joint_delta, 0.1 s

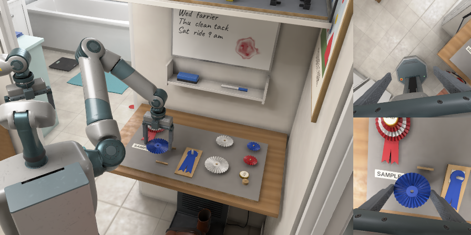R joints 127 7 102 137 73 54 -84, 247 -541 81, 0 1 -100, -77 -64 -1, 111. L joints 118 7 -68 108 -55 103 -69, 358 -55 329, 0 0 -100, 0 -100 0, 128. Torso joints 612. Base. Camera -825 42 1118, 68 -44 -58, -52 -85 3

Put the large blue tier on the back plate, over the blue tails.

R509594454432473503466496 B500500500
